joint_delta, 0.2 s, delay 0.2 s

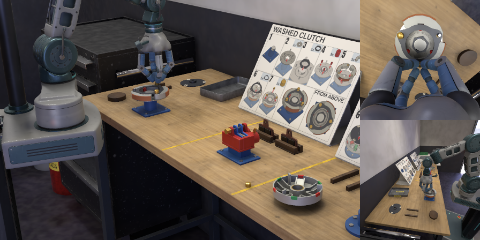R joints -86 71 11 113 0 56 -76, 402 256 106, 0 0 -100, -2 100 0, 11, tips 0 -16 156, 15 0 156, 0 14 156, -14 0 156. Torso joints 587. Base. Camera 26 -1599 654, 22 91 -35, 97 -25 -5

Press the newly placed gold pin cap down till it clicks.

R501500499499500503499494t500503502i498500502m500497502r503500502 B500500500
